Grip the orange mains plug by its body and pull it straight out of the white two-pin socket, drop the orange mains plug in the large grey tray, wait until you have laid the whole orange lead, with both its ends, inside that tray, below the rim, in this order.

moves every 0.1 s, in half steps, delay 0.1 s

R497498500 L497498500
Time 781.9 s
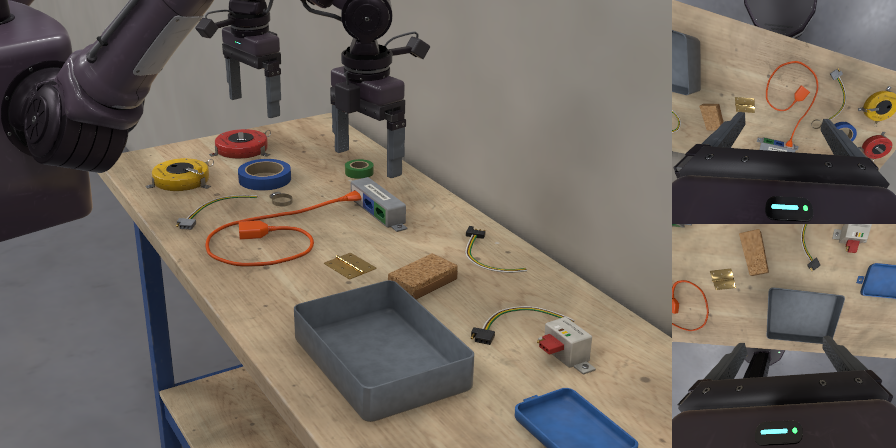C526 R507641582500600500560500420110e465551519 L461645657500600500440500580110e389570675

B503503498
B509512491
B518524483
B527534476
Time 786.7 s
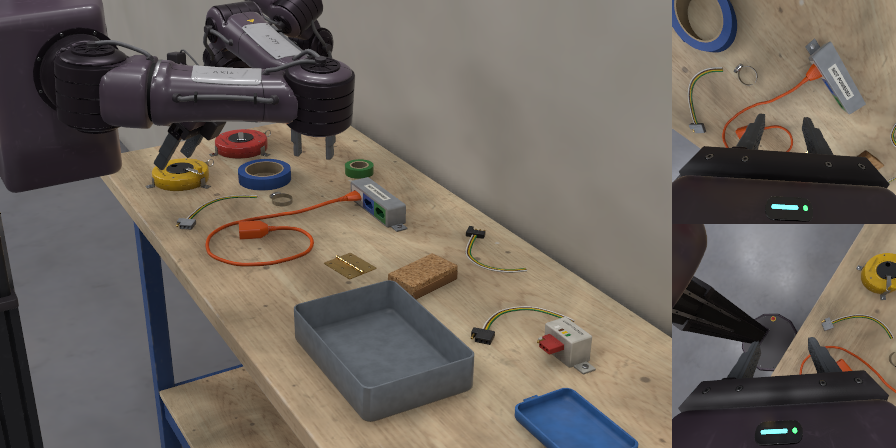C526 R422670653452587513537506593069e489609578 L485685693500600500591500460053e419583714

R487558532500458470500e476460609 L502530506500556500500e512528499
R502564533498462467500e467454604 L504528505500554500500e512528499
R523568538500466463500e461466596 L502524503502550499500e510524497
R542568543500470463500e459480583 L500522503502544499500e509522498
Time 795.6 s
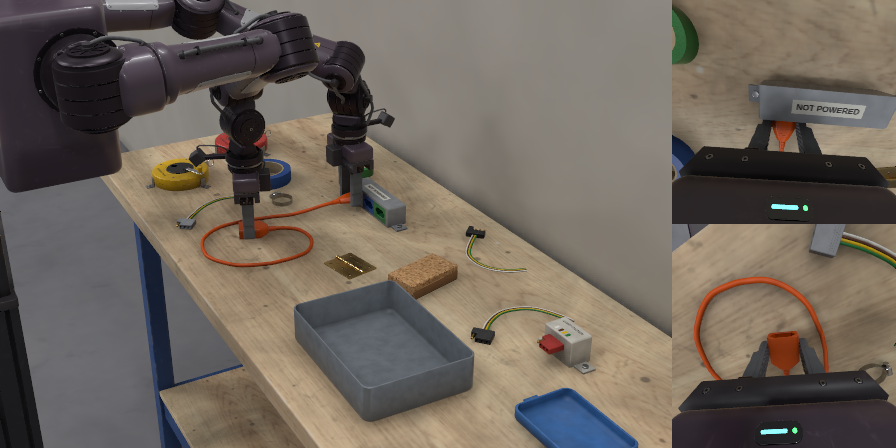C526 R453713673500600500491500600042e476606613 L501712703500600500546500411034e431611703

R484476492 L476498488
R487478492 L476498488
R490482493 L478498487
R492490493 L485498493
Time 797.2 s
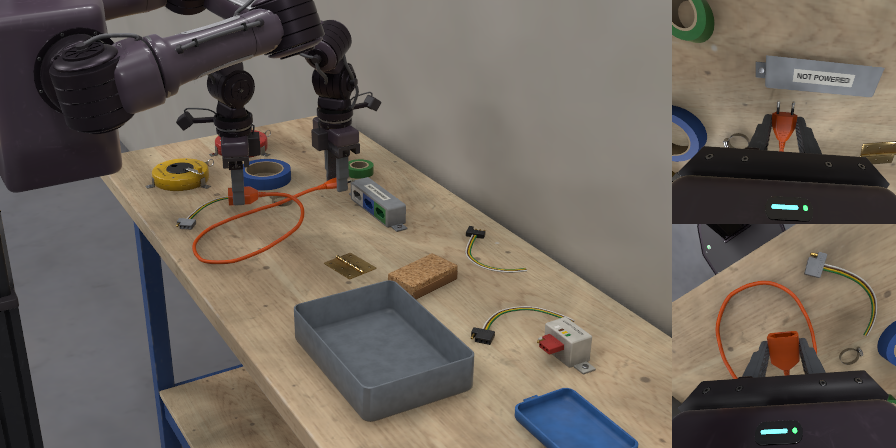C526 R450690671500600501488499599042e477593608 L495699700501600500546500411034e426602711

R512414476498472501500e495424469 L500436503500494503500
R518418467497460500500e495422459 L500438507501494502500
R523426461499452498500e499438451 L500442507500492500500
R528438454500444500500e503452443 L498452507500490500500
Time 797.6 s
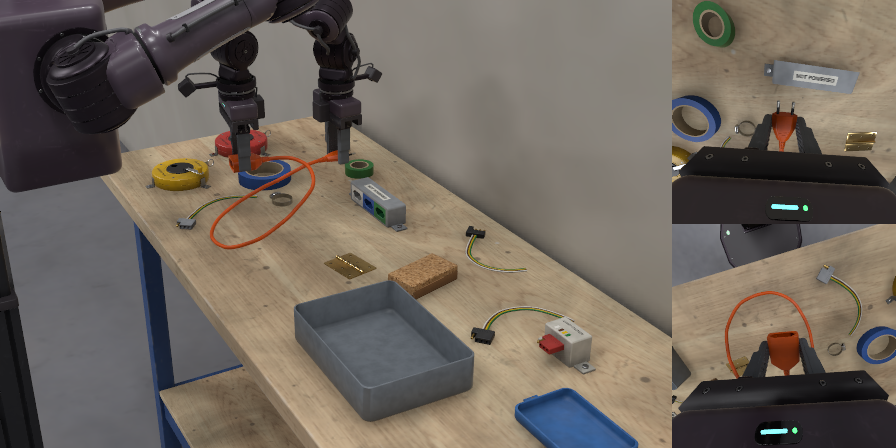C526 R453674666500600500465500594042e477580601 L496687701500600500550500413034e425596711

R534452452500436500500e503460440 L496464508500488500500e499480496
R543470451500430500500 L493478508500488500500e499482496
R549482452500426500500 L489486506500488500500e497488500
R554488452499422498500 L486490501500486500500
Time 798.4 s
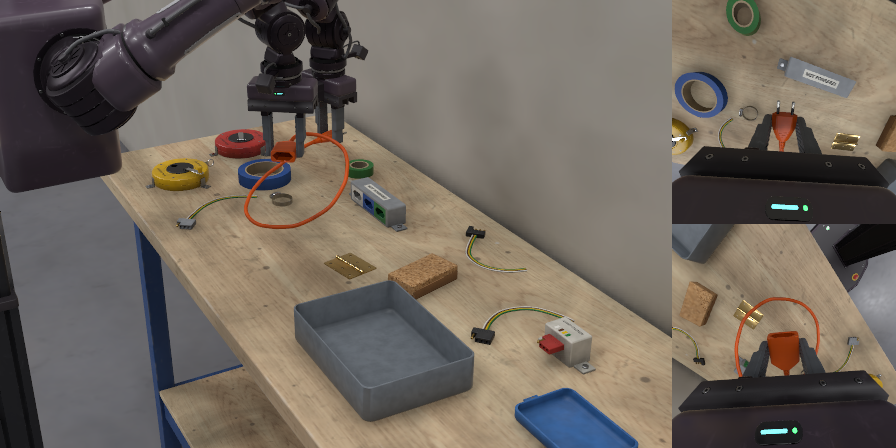C526 R475663646500600500400499509042e477567576 L492679702500600500566499425034e421589715

R561490478500422497500 L477492475501488502500
R556490486502426499500 L480494473500488500500
R552492489500430500500 L483494470500488500500
R545492494499436498500e500502507 L485494469498490501500
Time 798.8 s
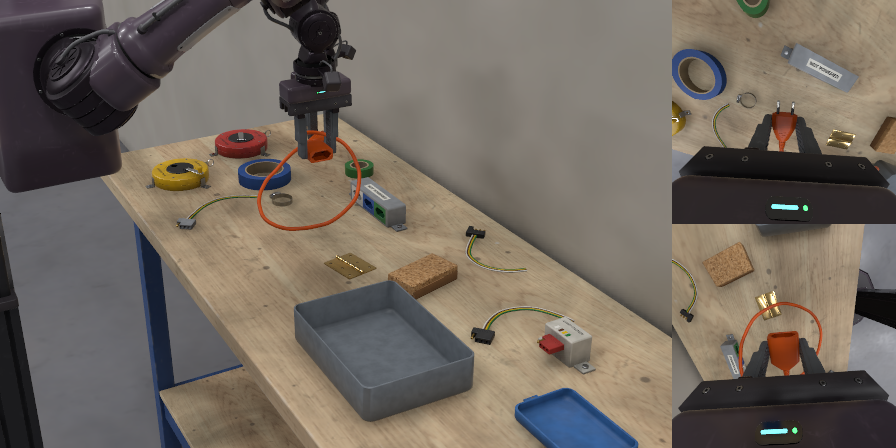C526 R489662642500600500412500453042e475563572 L488677697500600500574500432034e419587716

R539492499500442497500e509514506 L486494471498490501500e502494493
R532494499502452499500e512516506 L488494474500492500500e504488489
R523496498500462500500e506508511 L492496476500494500500e506490488
R514496499500472500500 L494496482e506496491
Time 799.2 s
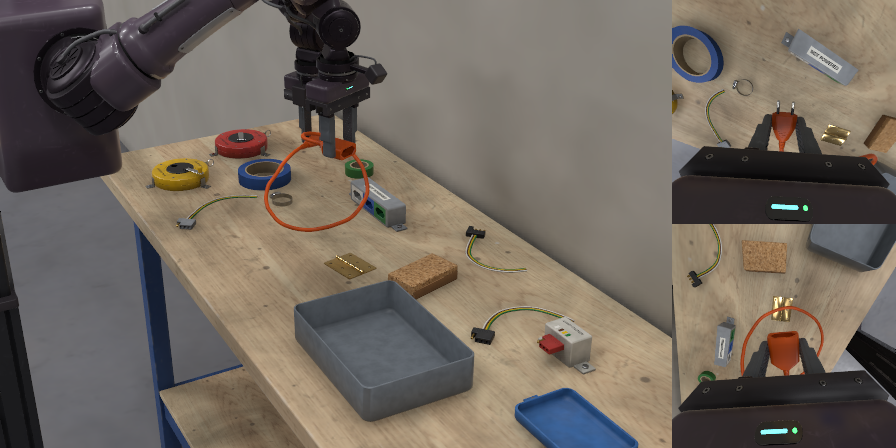C526 R498661641500600500440500420042e476565573 L485677690500600500578500438034e419584715

R508496501500482500500 L496496491500498500500
L495498496
hold
hold
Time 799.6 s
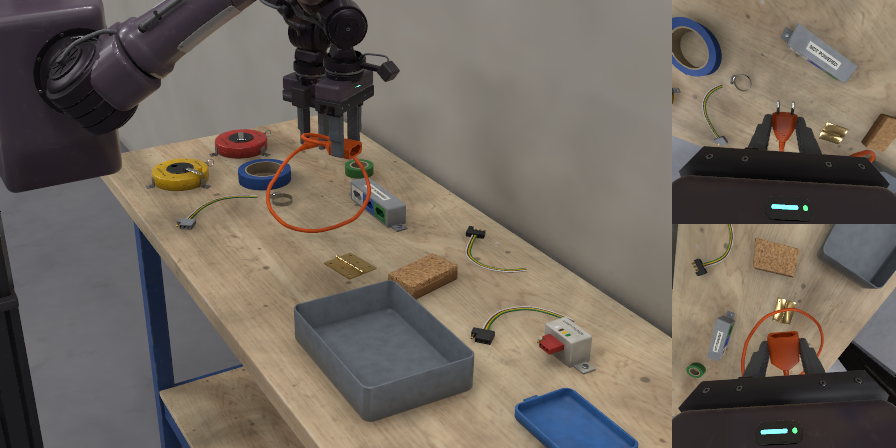C526 R500660642500600500447500415042e476564573 L485676689500600500579500439034e419584715

hold
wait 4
R497498500500498500500 B500498500
B498493500
B496485500
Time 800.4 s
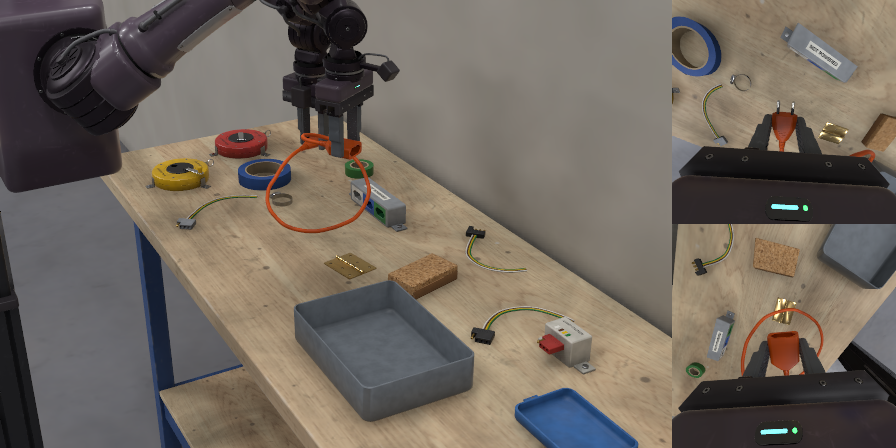C526 R500660641500600500448500415042e476564572 L485677688500600500579500439034e419584714

B495476500
B493468500
R501498492 B491461500
B490456500
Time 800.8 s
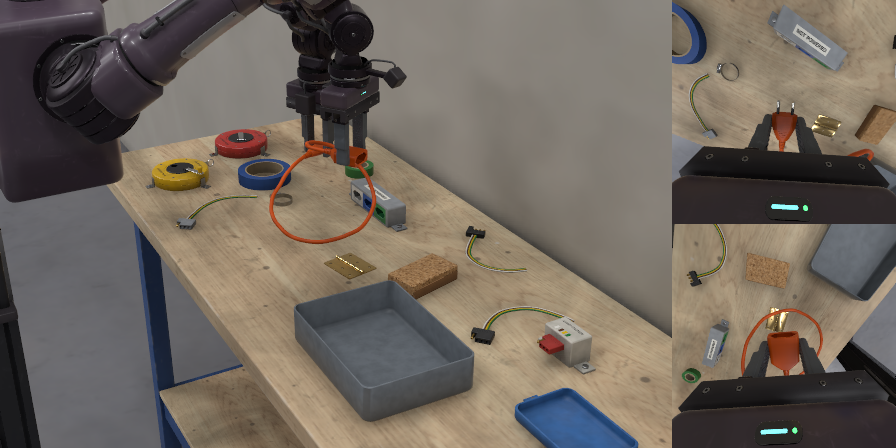C526 R503660628500600500448500415042e480564559 L489676675500600500579500439034e422584701

B489450501
B488446501
B487442500
B487440500
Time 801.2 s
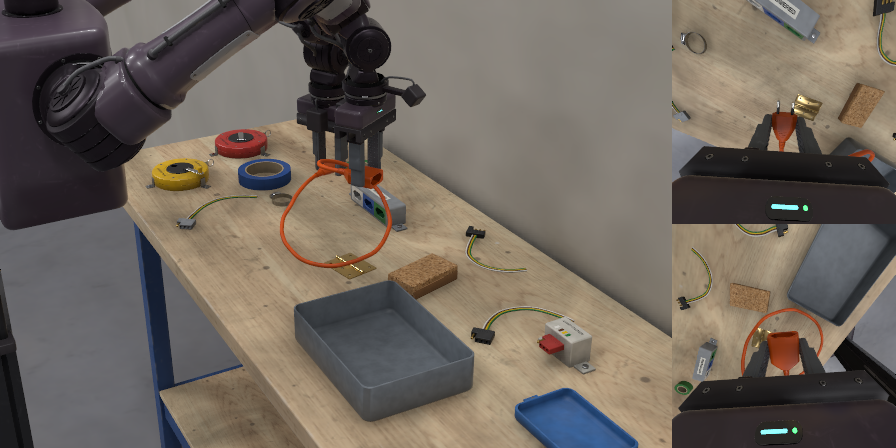C526 R508660608500600500448500415042e484564542 L494676655500600500579500439034e426584684

B486438500
B486437500
B486438500
B487439501
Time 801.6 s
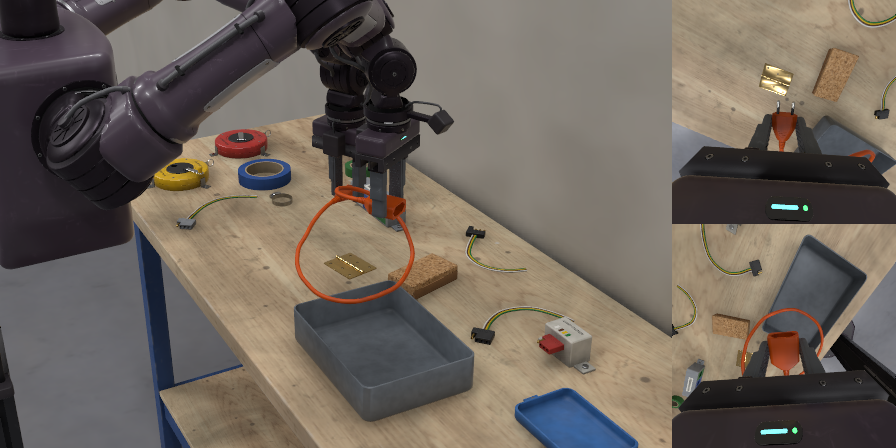C526 R515660580500600500448500415042e491564515 L501676627500600500579500439034e434584657

B487442501
B488446500
B489450500
B490455500
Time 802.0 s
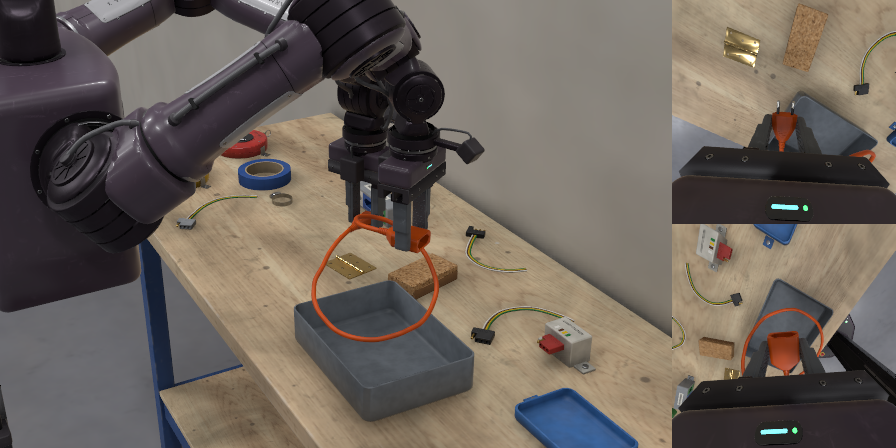C526 R523660552500600500448500415042e499564484 L508676599500600500579500439034e442584626

B491462500
B493469500
B495476500
B496484500
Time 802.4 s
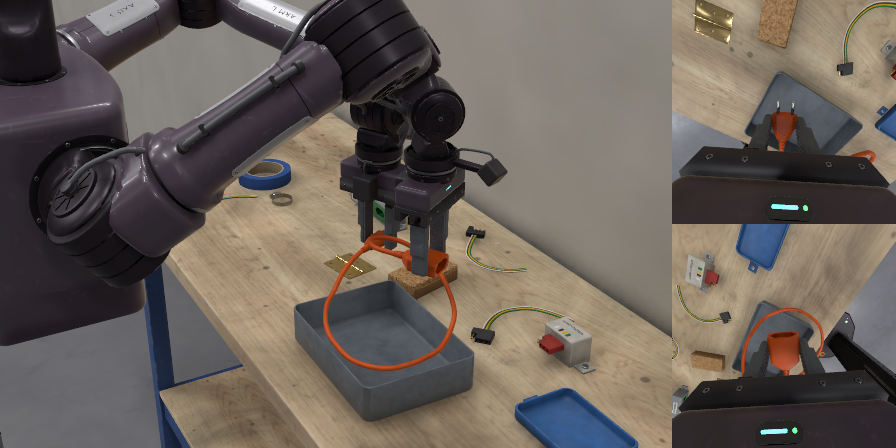C526 R526660538500600500448500415042e503564470 L512676585500600500579500439034e445584611

B498492500
hold
hold
hold
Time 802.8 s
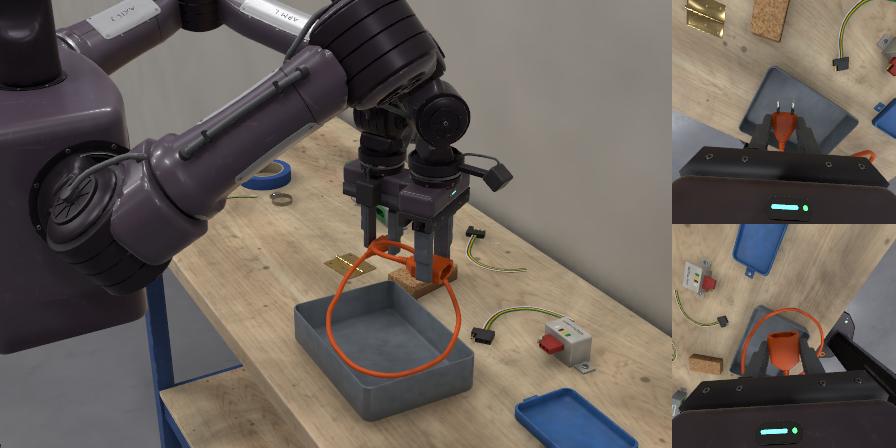C526 R527660536500600500448500415042e504564468 L512676583500600500579500439034e446584609

hold
hold
R496502498 L498526497
R493508500 L496558498500498500500
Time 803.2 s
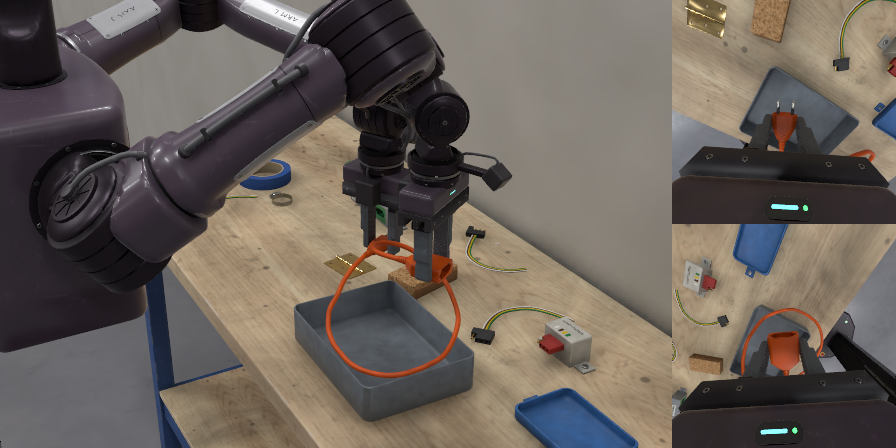C526 R527661536500600500448500415042e504564468 L512679583500600500579500439034e446585609

R492512503 L493584500500496500500
R494512505 L496594501499496498500
R492510503 L496584498500496497500
R491510502 L496566498
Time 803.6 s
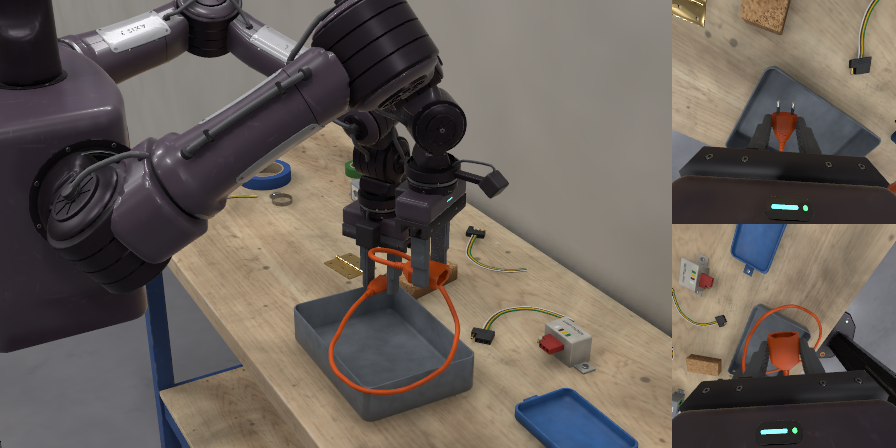C526 R526663537500600500448500415042e504565469 L512696583500600500581500441034e449594609

R490510500502498499500 L496554498
R493510500 L496548498500500500500
R496508501 L498544497
R496506501 L499540498500500500514
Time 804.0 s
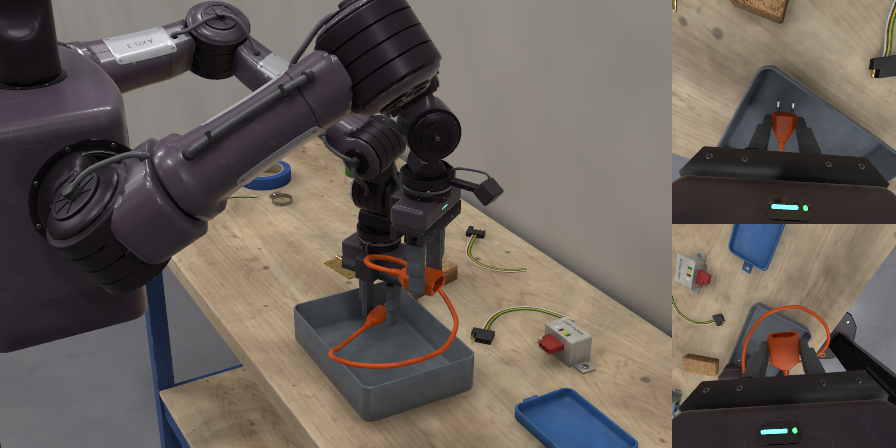C526 R525666537500600501449501414042e505567469 L512709582500600500581500442034e451603608

R496502501 L497524500502500499510
L497506500
hold
hold
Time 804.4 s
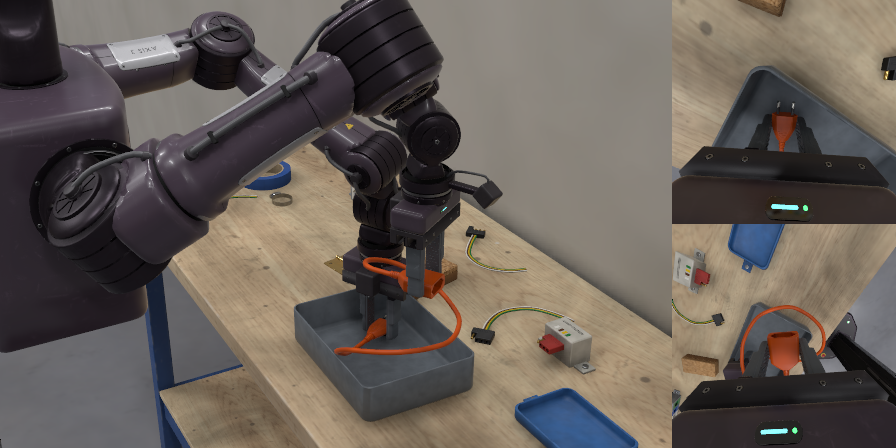C526 R524667537500600501449501414042e505567469 L512713583500600500581500442038e452605607

hold
hold
hold
hold
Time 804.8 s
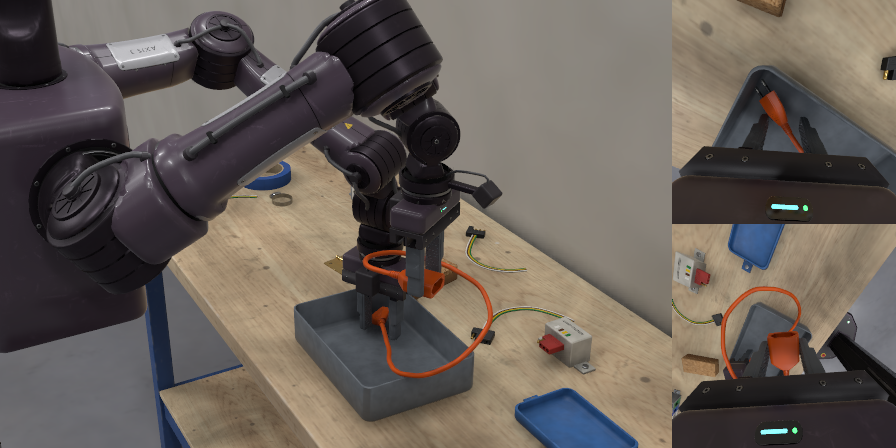C526 R524666537500600501449501414042e505567469 L512713583500600500581500442044e452605607

hold
hold
hold
L497472502e500478500
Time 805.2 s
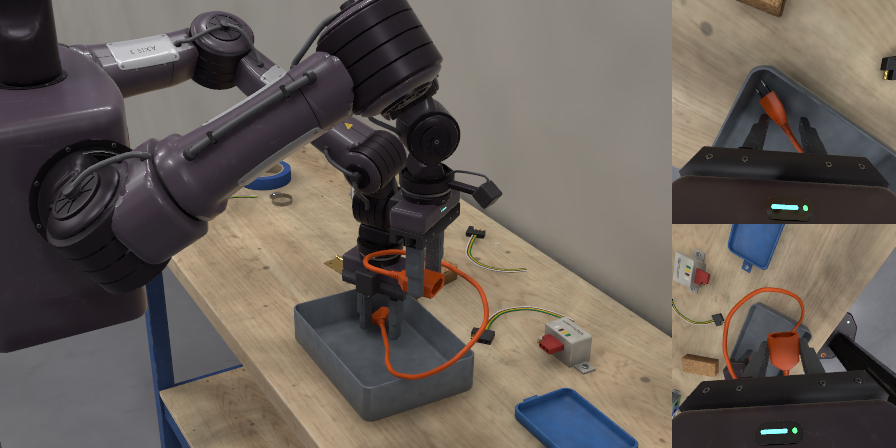C526 R524666537500600501449501414042e505567469 L512713583500600500581500442044e452605607

L496442505
L493420508
L487408510
L478408524
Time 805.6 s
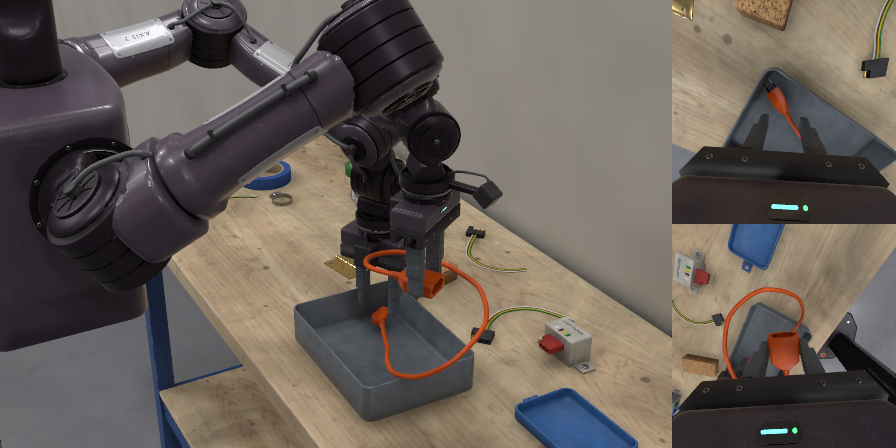C526 R524667537500600501449501414042e505567469 L511696584500600500581500442044e448595611

R495498504 L463422537
R483506520 L446442555
R469514538 L434460566
R460520550 L430468570e432480546
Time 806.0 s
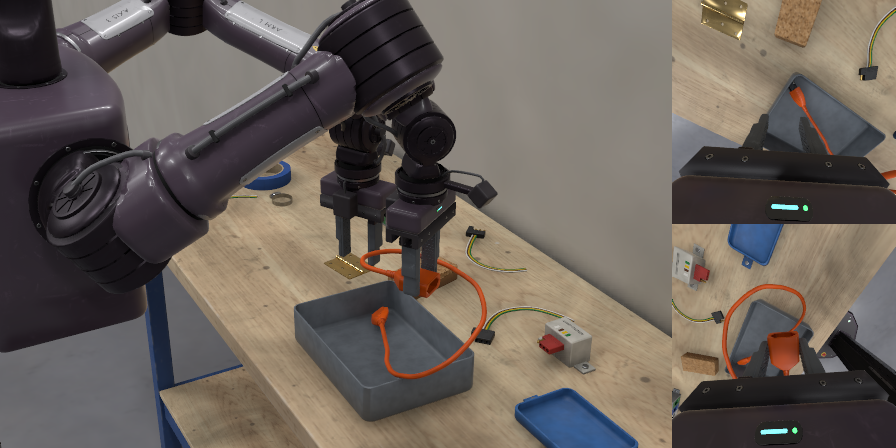C526 R522668540500600501449501414042e505567471 L502684593501600500581500442044e439588618

R456522555 L430470570e428480541
R455524553500500500500 L430470567e427486536
R455524553 L432470566e427490532
R461526551500500500500 L435470563e427492526
